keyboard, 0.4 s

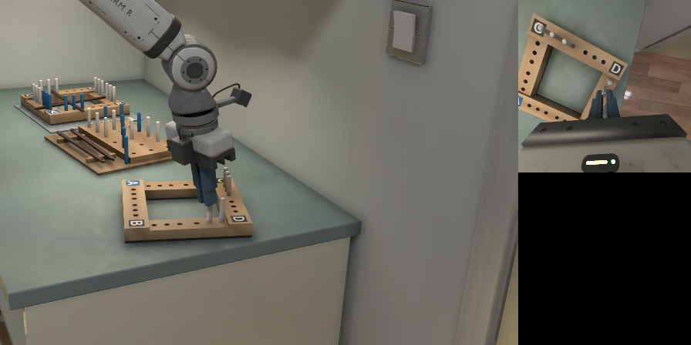R -62 431 1004, 13 98 12, 69 -1 -72, 6. Base. Camera 1303, 2 36 93, 100 -5 0

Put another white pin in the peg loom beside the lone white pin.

> f4 s1 x6
